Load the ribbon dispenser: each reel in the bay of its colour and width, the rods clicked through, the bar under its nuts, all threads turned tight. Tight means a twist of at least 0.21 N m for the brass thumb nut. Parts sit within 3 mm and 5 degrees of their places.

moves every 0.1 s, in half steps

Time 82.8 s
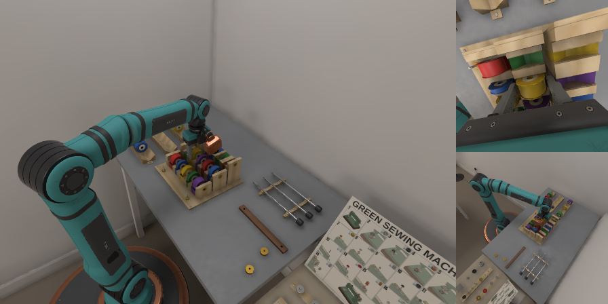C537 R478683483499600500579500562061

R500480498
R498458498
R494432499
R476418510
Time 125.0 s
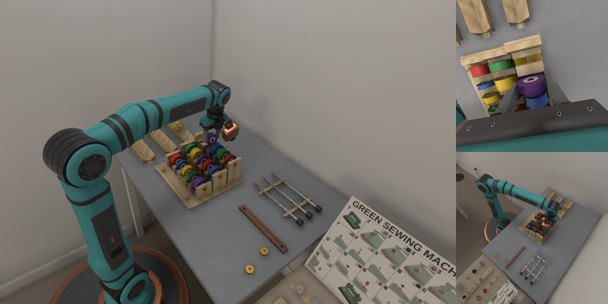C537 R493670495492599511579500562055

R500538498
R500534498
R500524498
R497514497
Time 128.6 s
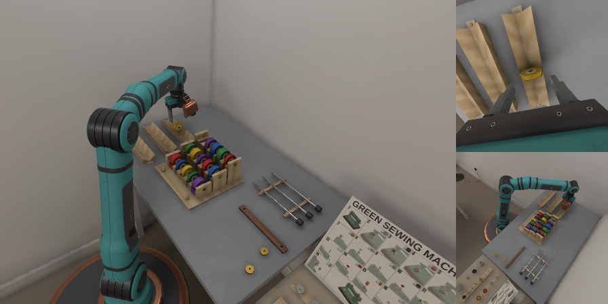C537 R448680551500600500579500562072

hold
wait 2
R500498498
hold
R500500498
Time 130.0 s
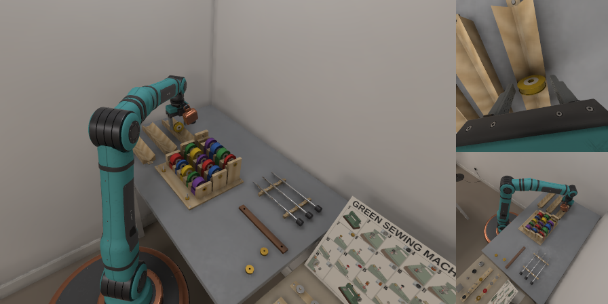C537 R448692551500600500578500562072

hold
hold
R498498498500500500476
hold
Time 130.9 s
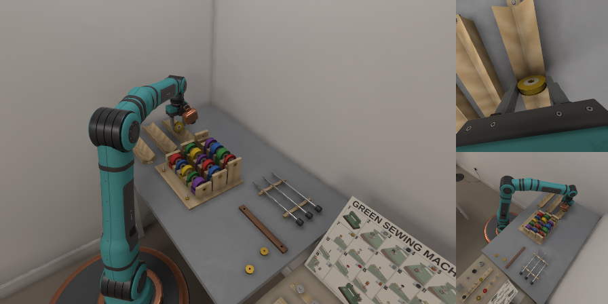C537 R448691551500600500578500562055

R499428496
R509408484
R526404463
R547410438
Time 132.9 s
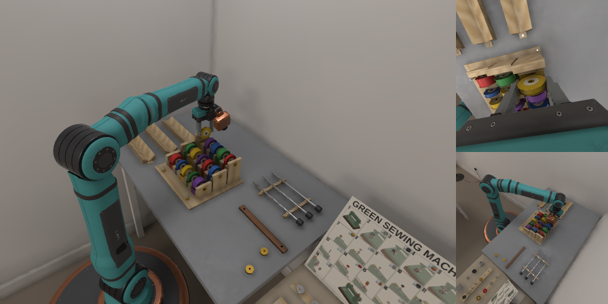C537 R486667504500600500579500562055

hold
R498498498
hold
R498500498
R498510498
R500522498
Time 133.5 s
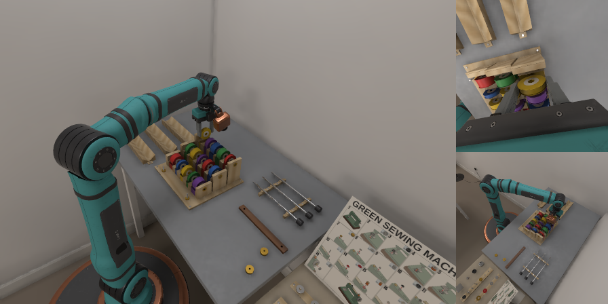C537 R486669504500600500579500561055

R500534498
R500538498
R497532497
R497524497
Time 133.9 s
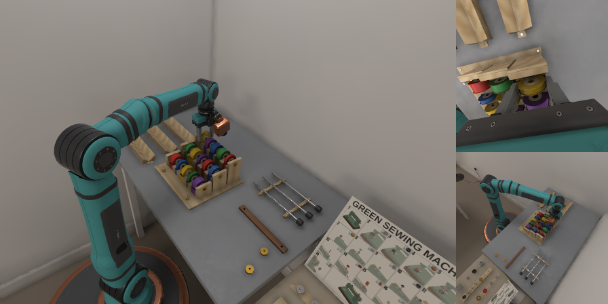C537 R486675504500600500579500562055

hold
hold
R500500498
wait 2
R500498498500500500510
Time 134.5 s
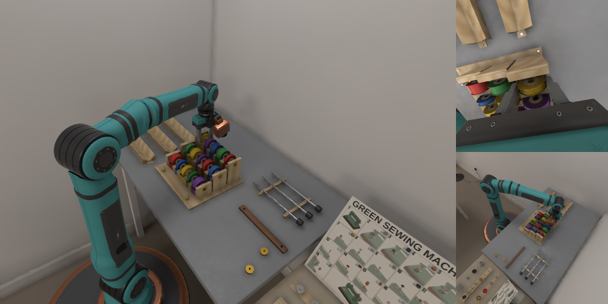C537 R486676504500600500579500562055

R498498498500500500506
hold
hold
R499492496
R499480496
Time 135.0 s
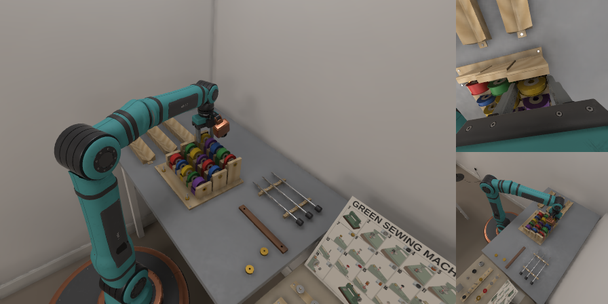C537 R486676504500600500579500562061

R500456498
R500428498
R501408496
R508400488
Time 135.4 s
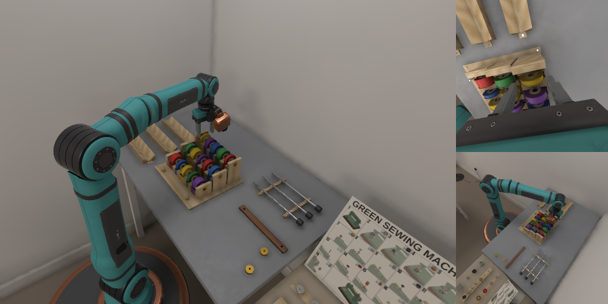C537 R486669504500600500579500562061

R524414470
R551438445
R569468427500486500500
R578488419502462500500
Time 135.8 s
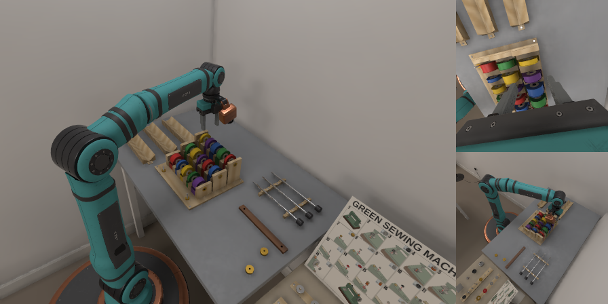C537 R493655497499600500578500563061

R576504419502434502500
R576512419502410502500
R576520419500396502500
R579524414500388500500
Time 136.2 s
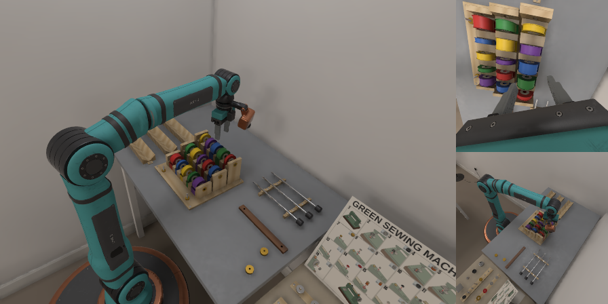C537 R506657484498600501542500591061

R584526409500386500500
R589530406500388502500
R591534403500394502500
R591536403498398502500
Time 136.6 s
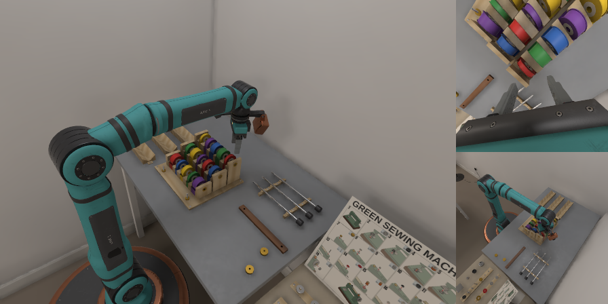C537 R519661471496600500486500599061

R591536403498402500481
R591538403498406500500
R593538403498408500500
R593538403498406500500
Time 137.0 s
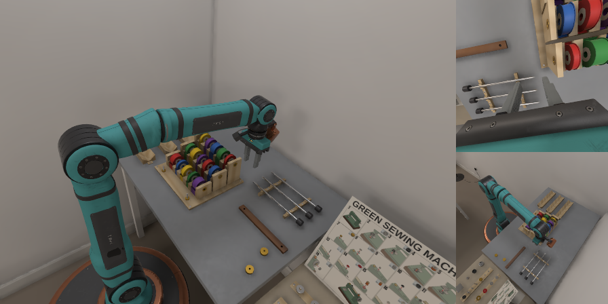C537 R536669453496600497430499572042

R593538403498400500500
R593540403496394499500
R591540403496390499500
R589538406496384499500
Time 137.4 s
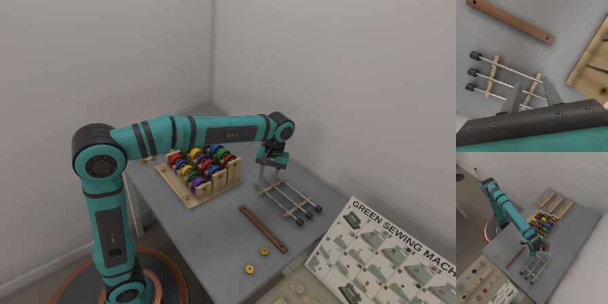C537 R552676437498600494402500520042

R588538410496382499500
R585536415496382499500
R580534420495390497500
R578534421497422497500
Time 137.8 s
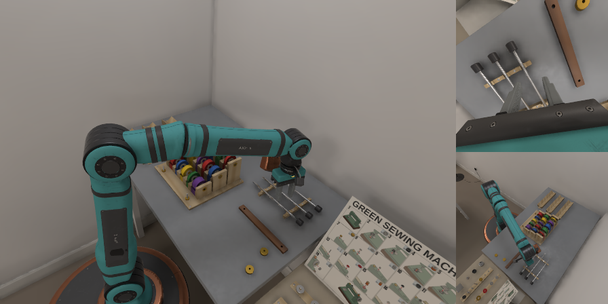C537 R567682422503600493411499454042

R577534423498458498500
R570532429
R558532442
R536526461500500498500
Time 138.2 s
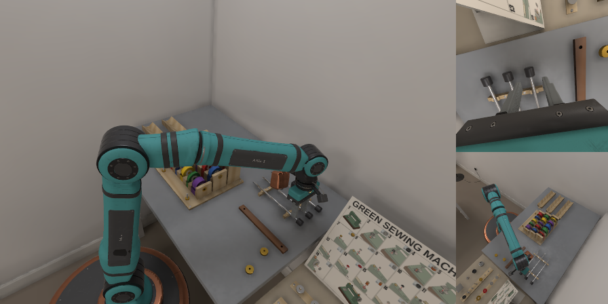C537 R579688410504600493421499438042

R516520482
R503510495
R498504500
hold
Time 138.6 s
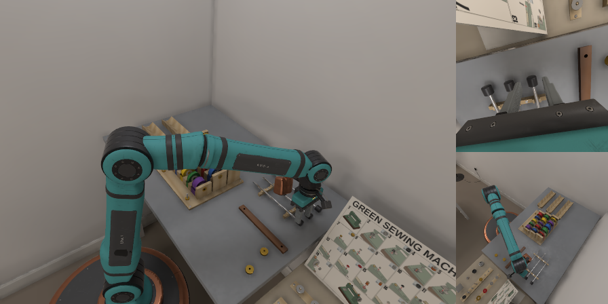C537 R581691408505600493421500438042

hold
hold
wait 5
R498506502
R498518502
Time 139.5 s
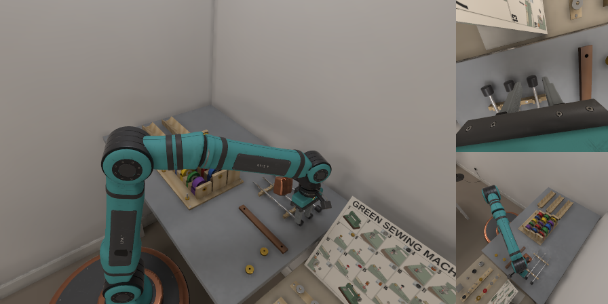C537 R581692408505600493421500438042

R498534502
R498544500
R498540500
R498528500
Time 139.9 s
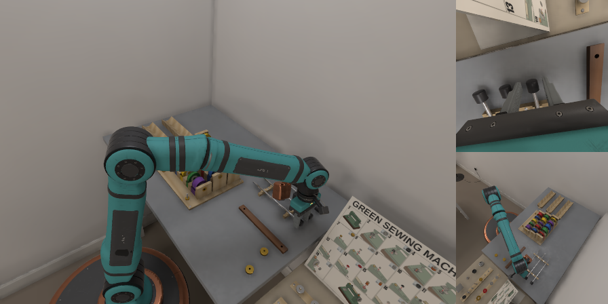C537 R581699408505600493421500438042

R498514500
R498504500
hold
R498498500500500500474
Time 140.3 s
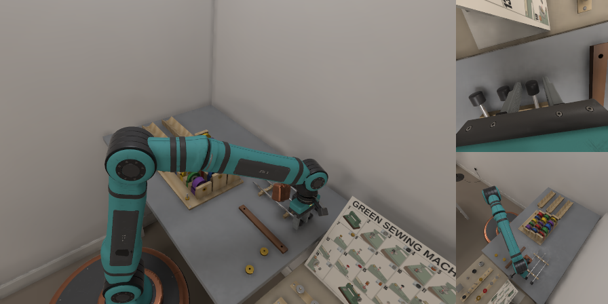C537 R581700408505600493421500438038

hold
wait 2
R498496500
R498486500
R493472497500500500490
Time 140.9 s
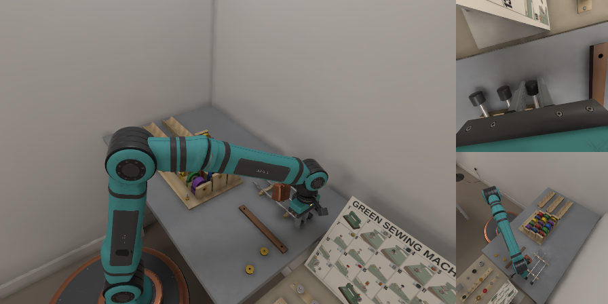C537 R581700408505600493421500438022

R473460481
R447456465
R417464443
R398476431
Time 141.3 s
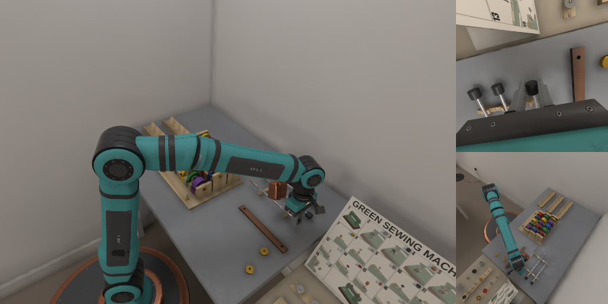C537 R574694404505600493421500438022

R386488421
R383494420
R381496420
R384496422
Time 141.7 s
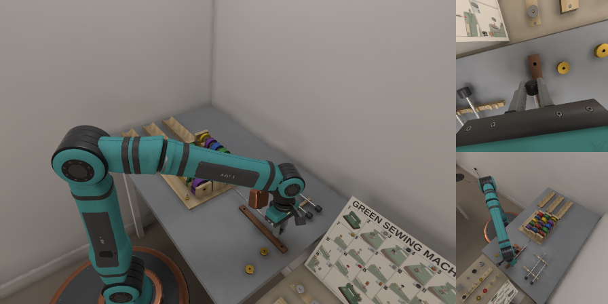C537 R555692390506600493421500438022

R390496433
R402496448
R417498478
R433498503
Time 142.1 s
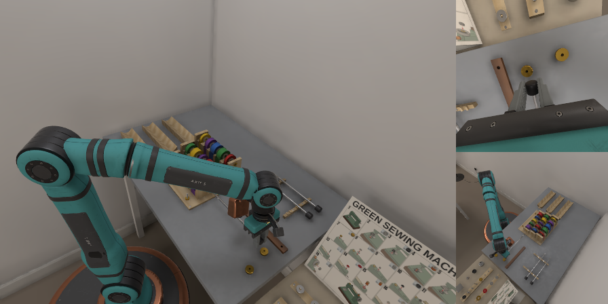C537 R540692382506600493421500438022

R451498519
R467496524
R476498522
R484498518
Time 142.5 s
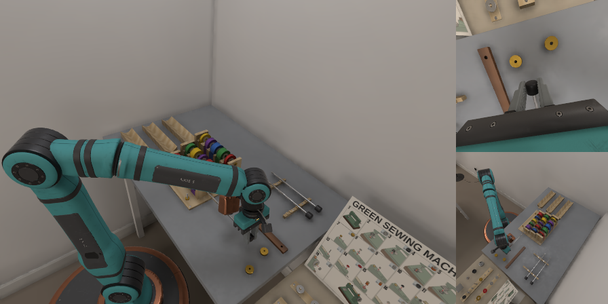C537 R532692385505600493421500438022

R489498513
hold
hold
hold
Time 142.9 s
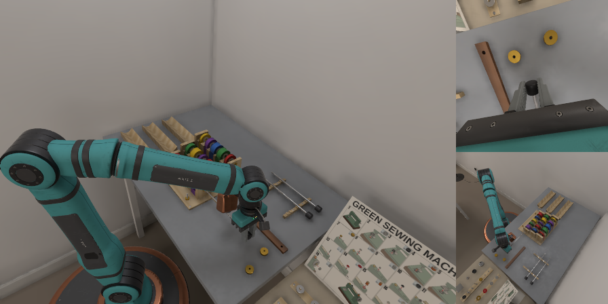C537 R530692386505600493421500438022

hold
R492496508
R485496516
R476498528
R468498538
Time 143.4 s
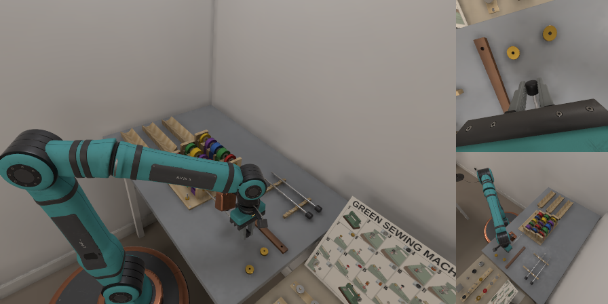C537 R529692388505600493421500438022

R457498553
R447498565
R439498575
R436498578
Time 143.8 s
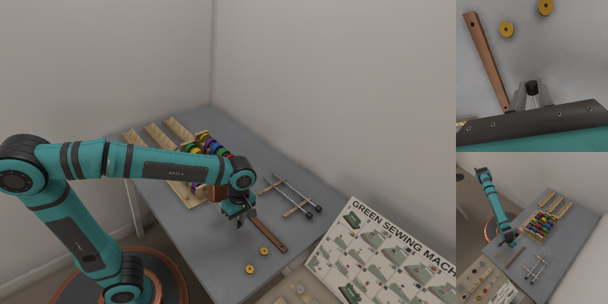C537 R521692398506600492421500439022

R434498581
R433498583
R433498583
R433498583
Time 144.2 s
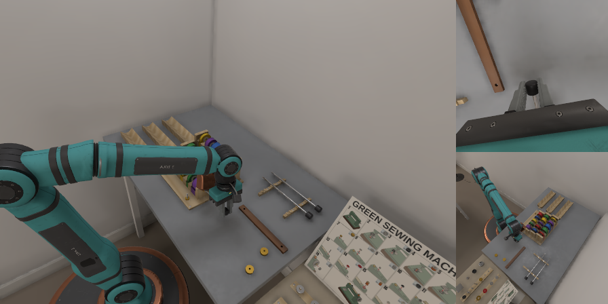C537 R510692412506600492421500439022

R433498583
R434498581
R441498573
R450498561
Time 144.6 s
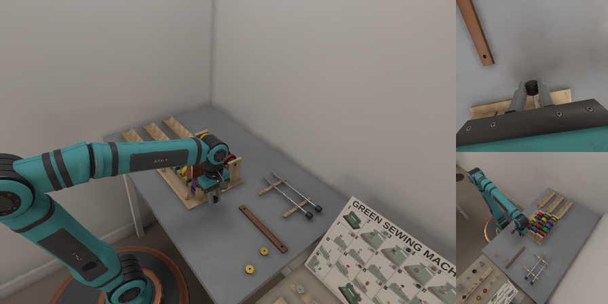C537 R501692424506600492421500439022

R461498546
R471498535
R476498528
R479498525
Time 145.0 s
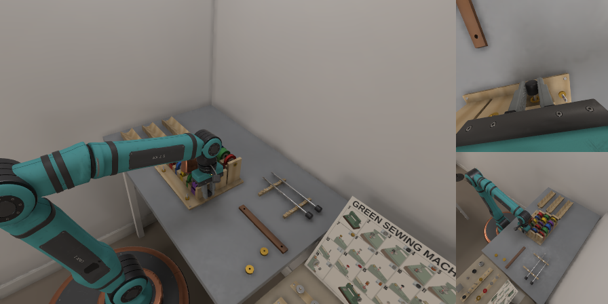C537 R495692432505600492421500438022

R481498523
R484498518
hold
R490498510
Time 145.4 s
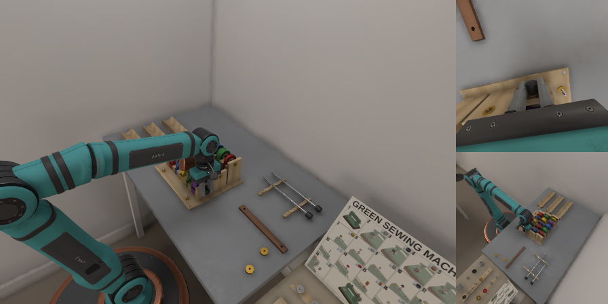C537 R492692435506600492421500439022

hold
hold
R497498503
R502498498
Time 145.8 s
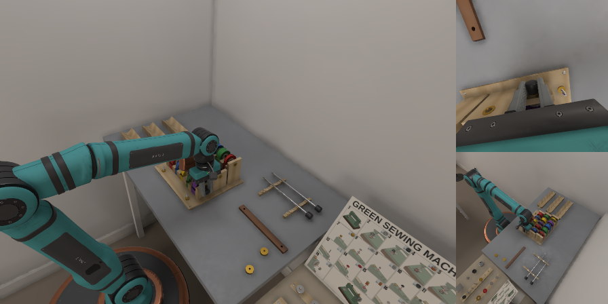C537 R492692435506599492421500438022

R501498496
hold
hold
hold
R500498500
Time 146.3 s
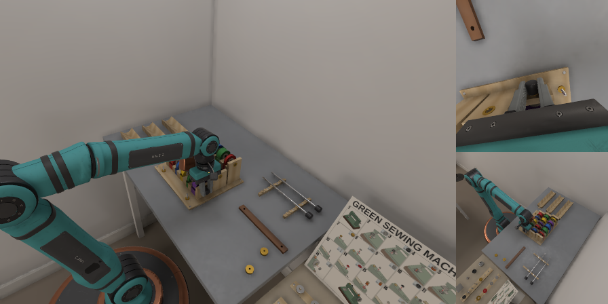C537 R492692435505600493421500438022

R498498500500500500520
hold
R498498500
hold
hold
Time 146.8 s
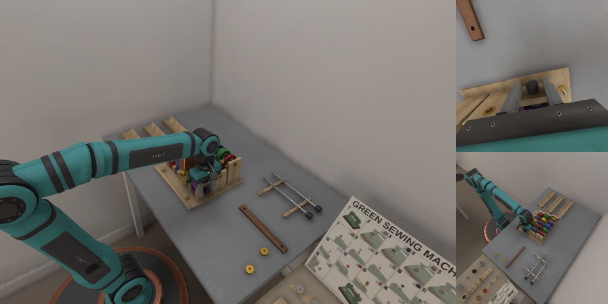C537 R492692435505600493421500439042

R506496490
R515492478
R537484457
R558478440
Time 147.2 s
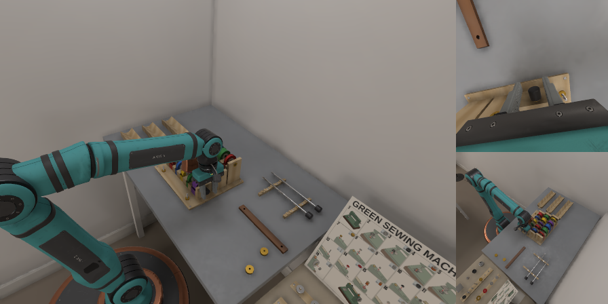C537 R495691432505600493421500438042

R588478437
R612482444
R630488458
R638492468
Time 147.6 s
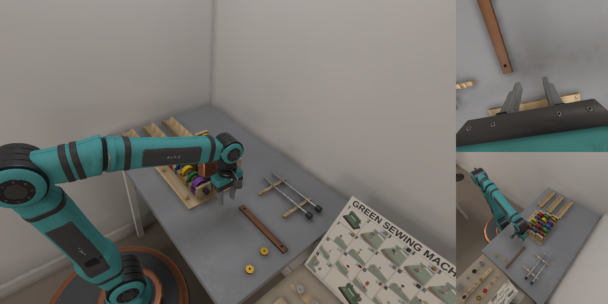C537 R515688422505600494421500438042

R641496478
R642498484
R643498488
R643500490
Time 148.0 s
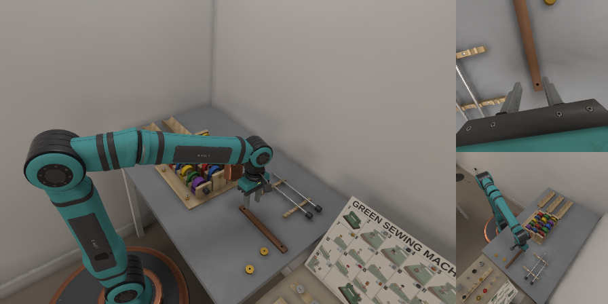C537 R538688419504600493421499439042

R644500492
R644500492
R644500492
R644500492
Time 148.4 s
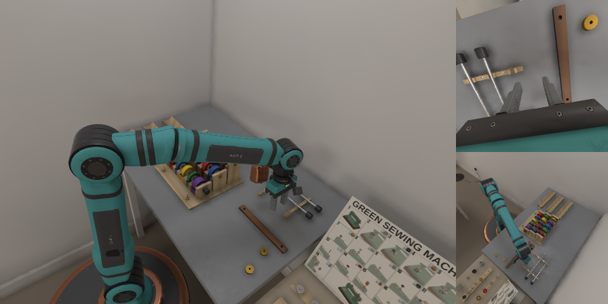C537 R563688418504600493421499439042

R642500492
R638502493
R621506493
R597510494
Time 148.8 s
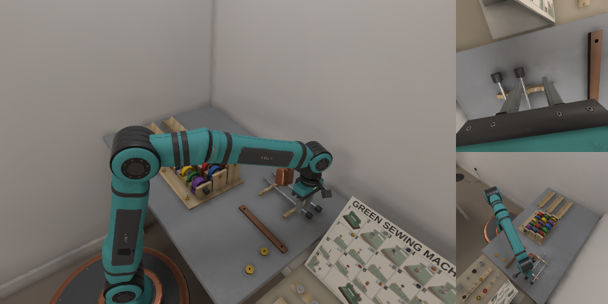C537 R585689417504600493421499439042

R565512496
R536512498
R514510499
hold
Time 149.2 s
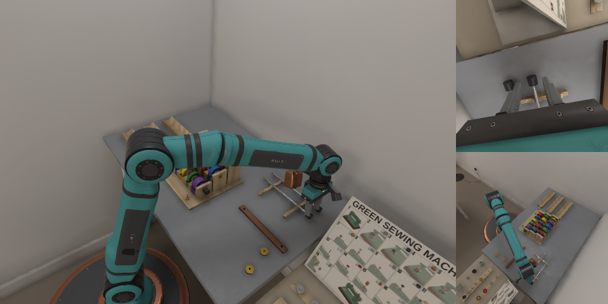C537 R592691417505600493421499439042

R500500500
hold
hold
R498506500
R498518498
